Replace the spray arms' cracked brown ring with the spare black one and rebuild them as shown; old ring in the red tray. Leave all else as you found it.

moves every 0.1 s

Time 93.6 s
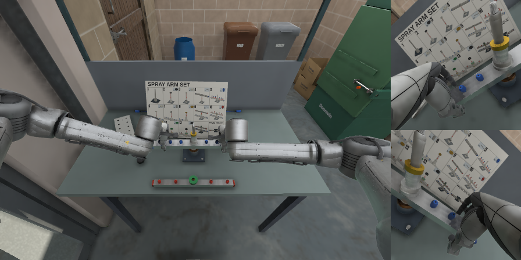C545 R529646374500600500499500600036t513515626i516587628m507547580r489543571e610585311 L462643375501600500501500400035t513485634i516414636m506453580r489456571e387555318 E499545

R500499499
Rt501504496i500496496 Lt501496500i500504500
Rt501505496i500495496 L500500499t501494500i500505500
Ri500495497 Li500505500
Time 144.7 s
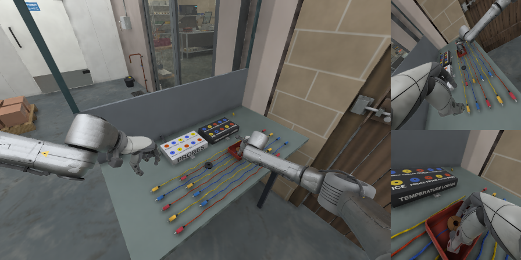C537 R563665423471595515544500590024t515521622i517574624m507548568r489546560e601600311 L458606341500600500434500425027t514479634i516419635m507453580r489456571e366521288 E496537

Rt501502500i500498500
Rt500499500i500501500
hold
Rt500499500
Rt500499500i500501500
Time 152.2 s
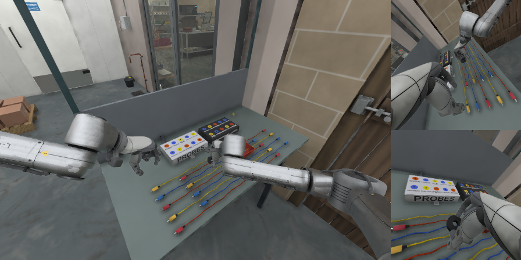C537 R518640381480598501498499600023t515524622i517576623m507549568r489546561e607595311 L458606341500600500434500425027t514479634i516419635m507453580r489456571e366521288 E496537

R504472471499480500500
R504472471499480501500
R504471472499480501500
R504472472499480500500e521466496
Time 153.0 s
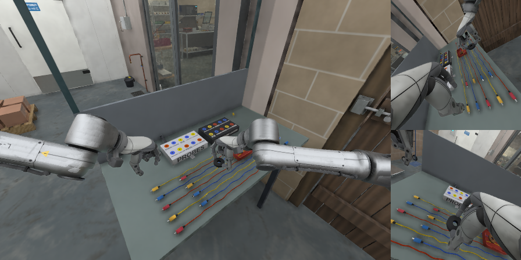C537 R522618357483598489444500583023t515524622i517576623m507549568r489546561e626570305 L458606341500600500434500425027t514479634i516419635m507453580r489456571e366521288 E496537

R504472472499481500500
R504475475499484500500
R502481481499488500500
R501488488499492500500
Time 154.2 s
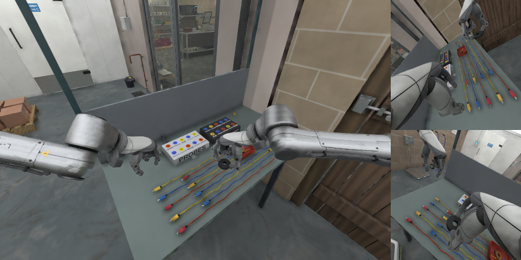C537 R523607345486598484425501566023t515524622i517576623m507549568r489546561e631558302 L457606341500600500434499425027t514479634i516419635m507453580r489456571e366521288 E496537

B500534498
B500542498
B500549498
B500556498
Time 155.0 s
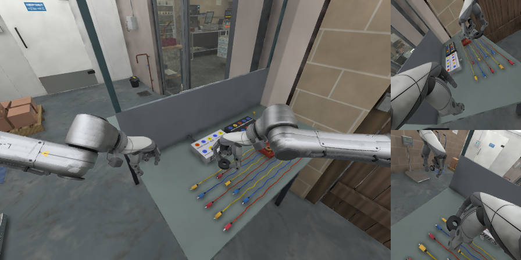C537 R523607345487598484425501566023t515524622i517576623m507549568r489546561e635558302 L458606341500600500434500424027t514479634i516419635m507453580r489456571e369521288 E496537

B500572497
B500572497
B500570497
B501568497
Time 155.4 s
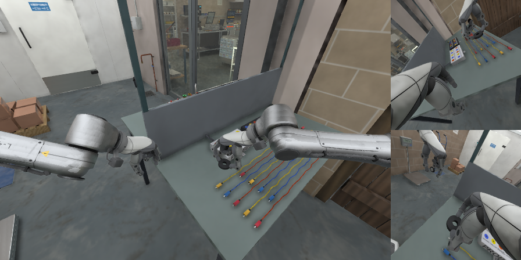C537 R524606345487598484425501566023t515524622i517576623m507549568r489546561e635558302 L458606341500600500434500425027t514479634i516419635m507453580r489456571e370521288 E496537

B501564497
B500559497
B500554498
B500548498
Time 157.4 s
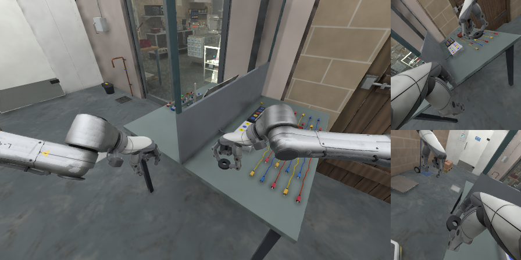C536 R523606346486598484425500566023t515524622i517576623m507549568r489546561e632558304 L458606341500600500434500425027t514479634i516419635m507453580r489456571e368521286 E496537

B510569446
B510571444
B510572442
B511572442
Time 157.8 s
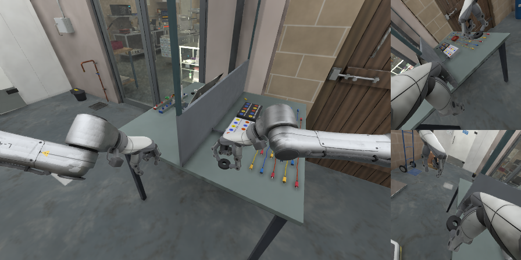C536 R523607346486598484425501566023t515524622i517576623m507549568r489546561e633558305 L458606341500600500434500425027t514479634i516419635m507453580r489456571e369521286 E496537

B511573442
B510571443
B510569445
B510567447
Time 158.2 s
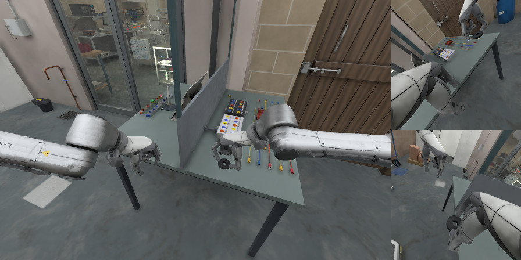C536 R523606346486598484425501566023t515524622i517576623m507549568r489546561e633558304 L458606341500600500434500425027t514479634i516419635m507453580r489456571e368521286 E496537

B509563450
B508558453
B507554457
B506549461
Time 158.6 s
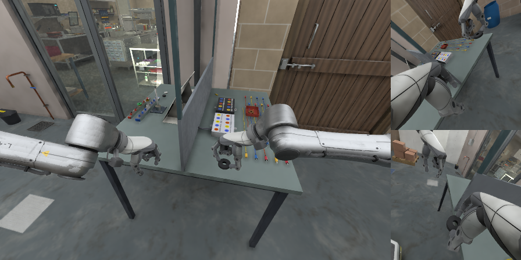C537 R524607345486598484425501566023t515524622i517576623m507549568r489546561e633558303 L458606341500600500434500425027t514479634i516419635m507453580r489456571e368521286 E496537

B505543466
B504536471
B503529477
B502522482
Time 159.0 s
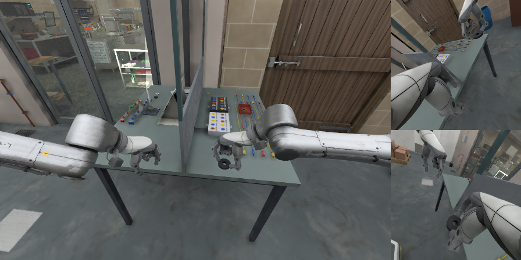C537 R524606345487598484425501566023t515524622i517576623m507549568r489546561e633558302 L458606341500600500434500425027t514479634i516419635m507453580r489456571e367521287 E496537

B502514489
B501507495
B500505496
B500509492
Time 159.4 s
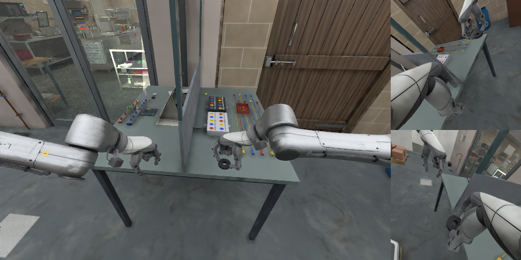C537 R523607345486598484425501566023t515524622i517576623m507549568r489546561e631558302 L458606341500600500434500425027t514479634i516419635m507453580r489456571e366521288 E496537

B501517485
B501526477
B501534470
B502541465
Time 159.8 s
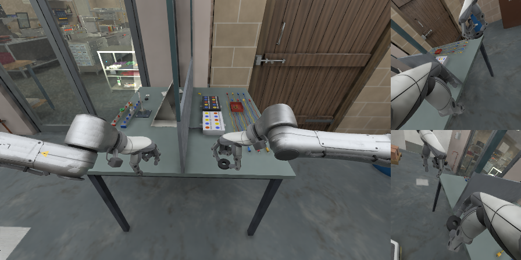C537 R523607345486598484425501566023t515524622i517576623m507549568r489546561e631558303 L457606341500600500434500424027t514479634i516419635m507453580r489456571e366521286 E496537

B503547459
B503554453
B504559449
B504563445
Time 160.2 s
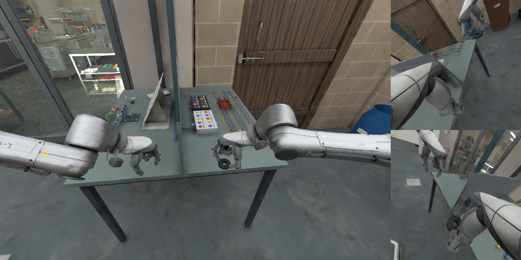C536 R523607346486598484425500566023t515524622i517576623m507549568r489546561e632558305 L458606341500600500434500425027t514479634i516419635m507453580r489456571e367521286 E496537

B505566442
B505570439
B505572437
B505572437
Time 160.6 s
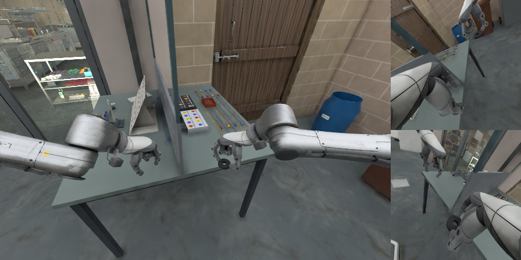C537 R523607346486598484425500566023t515524622i517576623m507549568r489546561e633558305 L458606341500600500434500425027t514479634i516419635m507453580r489456571e368521286 E496537

B506572437
B506571438
B505569439
B505566442
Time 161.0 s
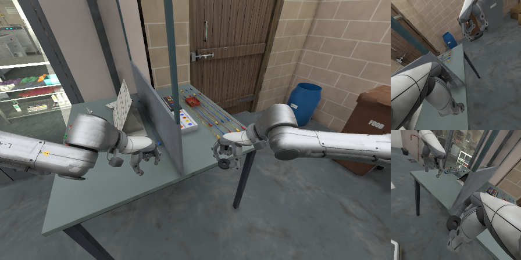C537 R524607346486598484425501566023t515524622i517576623m507549568r489546561e633558305 L458606341500600500434500425027t514479634i516419635m507453580r489456571e368521286 E496537

B504563445
B504558449
B503553454
B503546460
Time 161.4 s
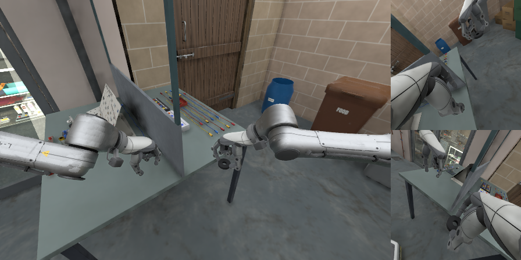C537 R524606345486598484425501566023t515524622i517576623m507549568r489546561e633558304 L458606341500600500434500425027t514479634i516419635m507453580r489456571e368521287 E496537

B502540465
B501532471
B501525478
B501517485
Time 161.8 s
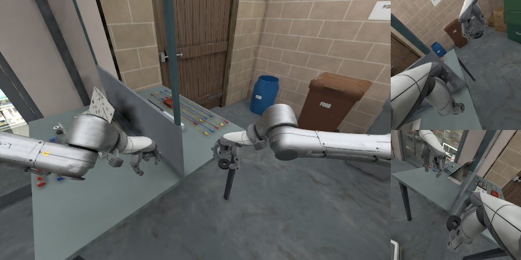C537 R524606345486598484425501566023t515524622i517576623m507549568r489546561e632558302 L458606341500600500434500425027t514479634i516419635m507453580r489456571e367521288 E496537

B500509493
B499504497
B497506497
B494512493
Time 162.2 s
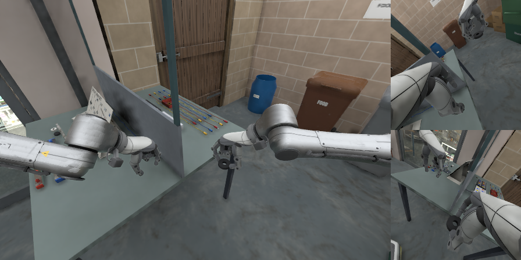C537 R523607345486598483425500566023t515524622i517576623m507549568r489546561e631558302 L457606341500600500434500425027t514479634i516419635m507453580r489456571e365521288 E496537

B491519489
B489525486
B487531483
B484536479
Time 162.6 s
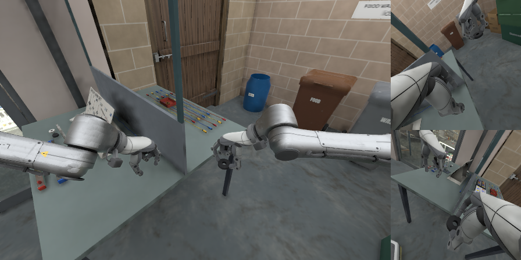C537 R523606345486598484425501566023t515524622i517576623m507549568r489546561e632558303 L457606341500600500434500424027t514479634i516419635m507453580r489456571e367521288 E496537

B482542476
B480547473
B478551471
B476555469
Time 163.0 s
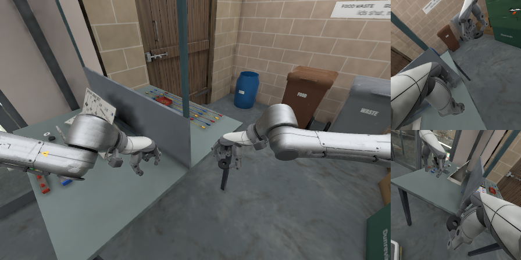C537 R523607345486598484425500566023t515524622i517576623m507549568r489546561e632558304 L458606341500600500434500425027t514479634i516419635m507453580r489456571e367521288 E496537

B475559467
B474563465
B473565463
B472566462
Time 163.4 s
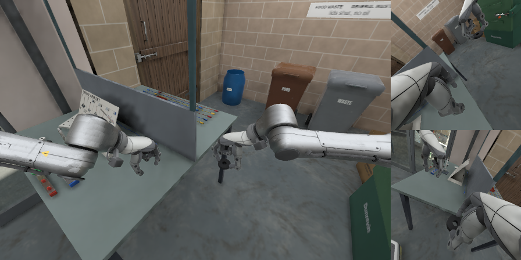C537 R523607345486598484425501566023t515524622i517576623m507549568r489546561e633558305 L458606341500600500434500425027t514479634i516419635m507453580r489456571e368521288 E496537

B471568462
B471569462
B471569461
B472568461
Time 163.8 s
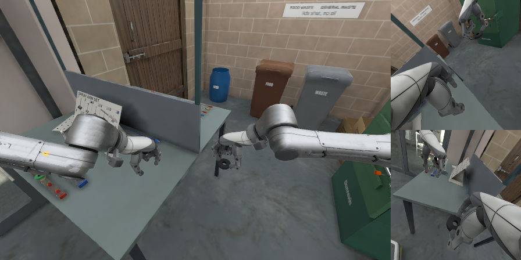C536 R523606346486598484425500566023t515524622i517576623m507549568r489546561e633558306 L458606341500600500434500425027t514479634i516419635m507453580r489456571e368521289 E496537

B472567462
B473565463
B473562465
B475559466
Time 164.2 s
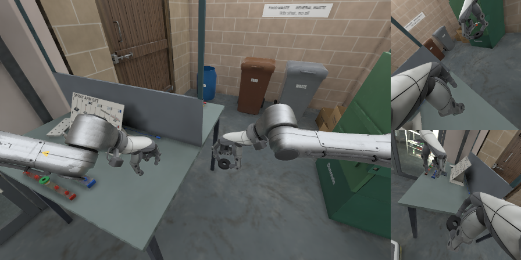C537 R523607346486598484425501566023t515524622i517576623m507549568r489546561e633558305 L458606341500600500434500425027t514479634i516419635m507453580r489456571e368521289 E496537

B476557468
B478553470
B479548473
B481543476
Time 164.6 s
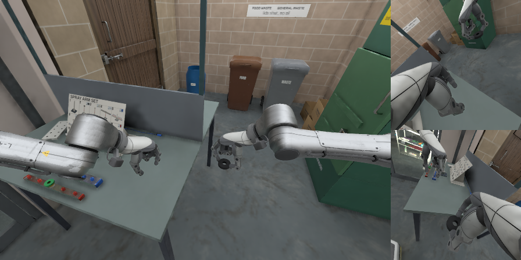C536 R524606346486598484425501566023t515524622i517576623m507549568r489546561e633558304 L458606341500600500434500425027t514479634i516419635m507453580r489456571e368521289 E496537

B483538478
B486532481
B489526485
B491520489
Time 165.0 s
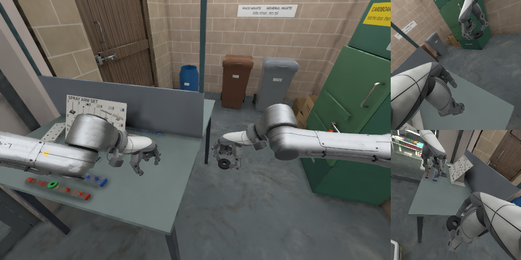C536 R524606346486598484425501566023t515524622i517576623m507549568r489546561e632558303 L458606341500600500434500425027t514479634i516419635m507453580r489456571e367521289 E496537

B493514492
B496508495
B499504498
B501505499
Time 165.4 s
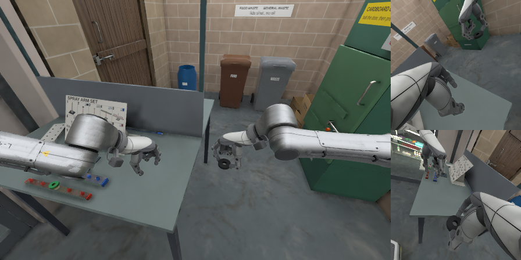C536 R523606346486598484425501566023t515524622i517576623m507549568r489546561e631558302 L458606341500600500434500425027t514479634i516419635m507453580r489456571e366521289 E496537

B502510498
B502516496
B503522495
B504528494
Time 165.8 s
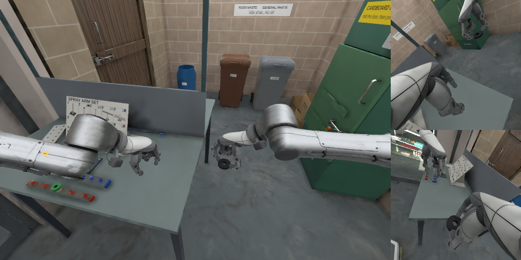C537 R523607345486598484425500566023t515524622i517576623m507549568r489546561e632558302 L457606341500600500434500424027t514479634i516419635m507453580r489456571e367521288 E496537

B505534492
B505539491
B506544490
B507549489
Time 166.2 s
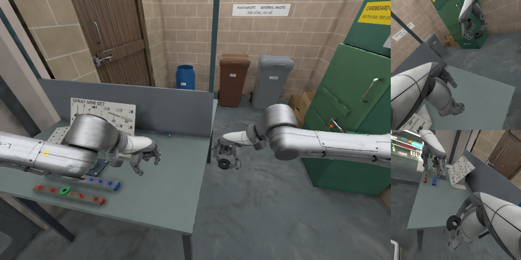C537 R523607345486598484425500566023t515524622i517576623m507549568r489546561e633558302 L457606341500600500434500425027t514479634i516419635m507453580r489456571e368521287 E496537

B508553488
B508557487
B509560486
B510564485
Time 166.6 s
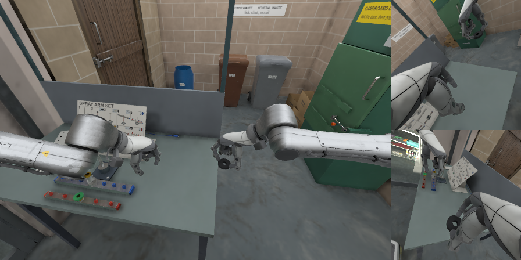C537 R523607345486598484425500566023t515524622i517576623m507549568r489546561e634558302 L458606341500600500434500425027t514479634i516419635m507453580r489456571e369521287 E496537

B510567484
B510569484
B510571484
B511573483
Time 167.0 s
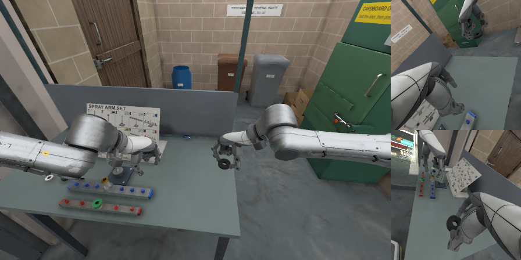C537 R523607345486598484425500566023t515524622i517576623m507549568r489546561e634558302 L458606341500600500434500425027t514479634i516419635m507453580r489456571e369521287 E496537

B511575483
B511575483
B511575483
B511574483
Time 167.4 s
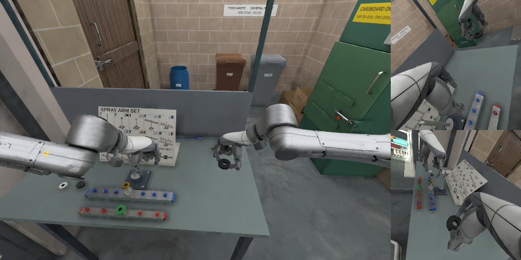C537 R524606345486598484425501566023t515524622i517576623m507549568r489546561e635558302 L458606341500600500434500425027t514479634i516419635m507453580r489456571e370521287 E496537

B511573483
B511572483
B511571483
B510568484
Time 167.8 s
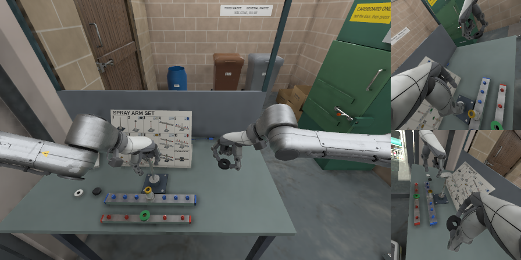C537 R523607345486598484425501566023t515524622i517576623m507549568r489546561e634558302 L458606341500600500434500425027t514479634i516419635m507453580r489456571e369521287 E496537

B509565485
B509562486
B509559487
B508555488
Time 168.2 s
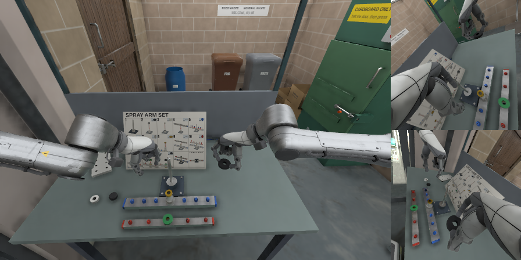C537 R524606345486598484425501566023t515524622i517576623m507549568r489546561e634558302 L458606341500600500434500425027t514479634i516419635m507453580r489456571e369521288 E496537

B507551488
B506545489
B506541490
B505536492
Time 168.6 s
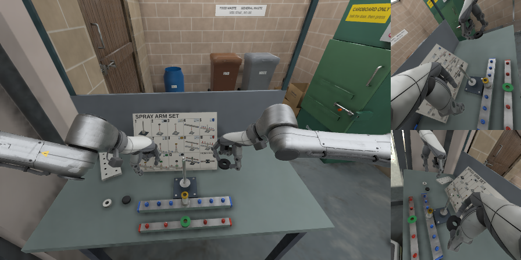C537 R524606345486598484425501566023t515524622i517576623m507549568r489546561e633558302 L458606341500600500434500425027t514479634i516419635m507453580r489456571e368521288 E496537

B504531493
B503525494
B503519495
B502513497
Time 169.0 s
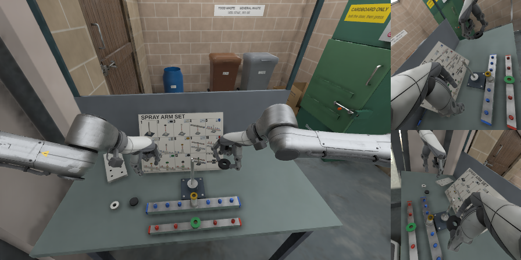C537 R524606345487598484425501566023t515524622i517576623m507549568r489546561e633558302 L458606341500600500434500425027t514479634i516419635m507453580r489456571e367521288 E496537

B501507499
hold
hold
hold
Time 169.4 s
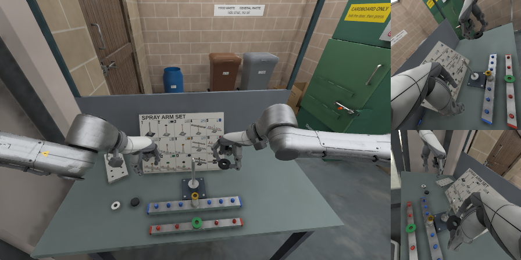C537 R523606345486598484425501566023t515524622i517576623m507549568r489546561e631558301 L458606341500600500434500425027t514479634i516419635m507453580r489456571e366521288 E496537

hold
hold
hold
B494494501
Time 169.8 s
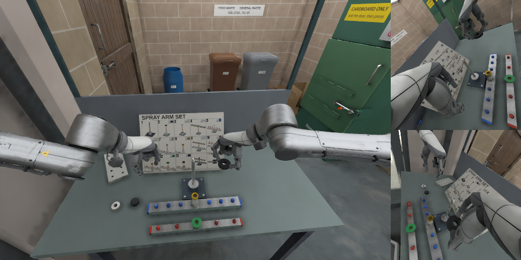C537 R523607345486598484425501566023t515524622i517576623m507549568r489546561e631558301 L458606341500600500434500425027t514479634i516419635m507453580r489456571e366521288 E496537

B483484504
B472475507
B468472507
B472475506
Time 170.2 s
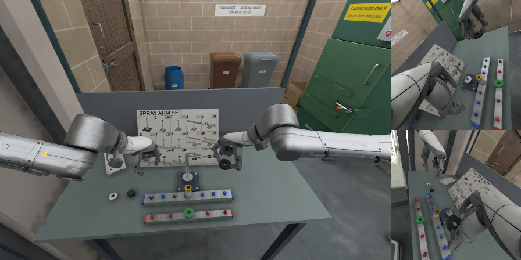C536 R524606345486598484425500566023t515524622i517576623m507549568r489546561e630558303 L458606340500600500434500425027t514479634i516419635m507453580r489456571e364521290 E496537

B483484504
hold
hold
hold
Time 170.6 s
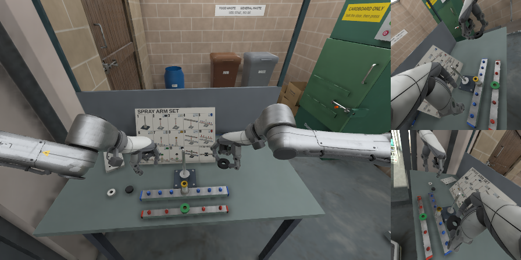C537 R523607346486598483425501566023t515524622i517576623m507549568r489546561e631558301 L457607342500600499435500424027t514479634i516419635m507453580r489456571e366521288 E496537

hold
hold
hold
hold
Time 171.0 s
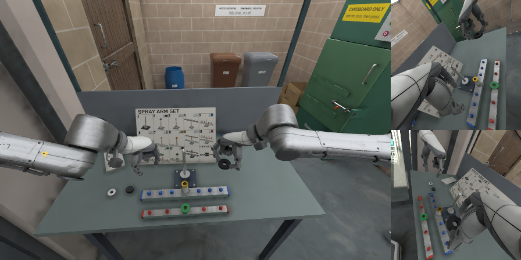C536 R523606345486598484425500566023t515524622i517576623m507549568r489546561e631558302 L458606341500600500434500425027t514479634i516419635m507453580r489456571e365521289 E496537

hold
hold
hold
R497500504500505500500 L495503499500497499500t500502500i500498500
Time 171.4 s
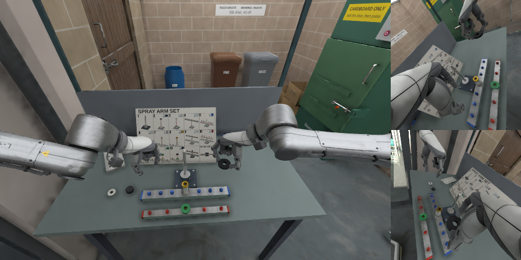C537 R523607346486598484426501567023t515524622i517576623m507549568r489546561e631558301 L458606341500600500435500424027t514479634i516419635m507453580r489456571e366521288 E496537

R495501510501511500500 L489508500500494498500t500503500i500497500
R491503515501515500500 L480516503500491497500
R490503518501517500500 L473522504499487496500
R489504518500518500500 L468525505499485495500
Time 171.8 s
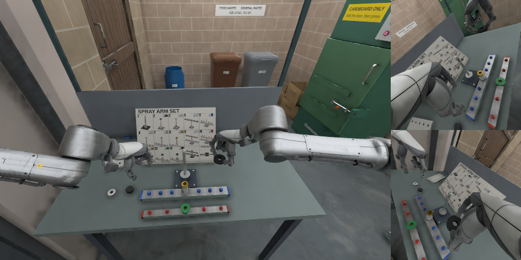C537 R520608353483598488442500582023t515524622i517576623m507549568r489546561e627563305 L449614343505600499447502415031t513482634i516416635m507453580r489456571e361528284 E496537

R489504518501518500500 L467526505499484495500
R490503518501518500500 L468526505499483495500
R491503517501518500500 L468526504499483494500
R491504518501518500500 L468526505499483494500
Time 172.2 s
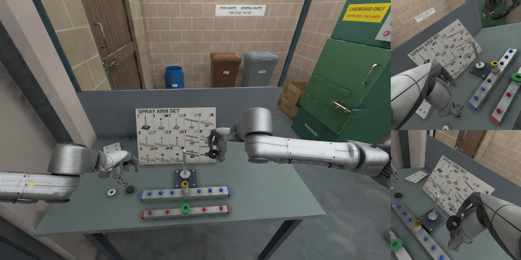C537 R515610361480598493466500594023t515524622i517576623m507549568r489546561e620570311 L435625345514599499470503405031t513482634i516416635m507453580r489456571e354539276 E496537

R489504518501518500500 L468526505499484495500e492519487
R488503518501518500500 L469526505499484495500e493519488
R485503517501518500500 L469525505500483495500e493518488
R480503516501517499500 L469525504500483495500e495520489
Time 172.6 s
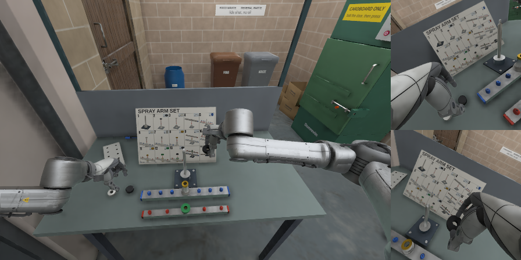C537 R509611370479598499492499600023t515524622i517576623m507549568r489546561e609576318 L422636348521598502494503400031t513482634i516416635m507453580r489456571e351547269 E496537

R474502515501515499500 L469526504499483495500
R470502510501512500500 L468527504499483495500
R469500505501507500500 L469526505499484495500
R476499501e472500512 L471524504499485495500
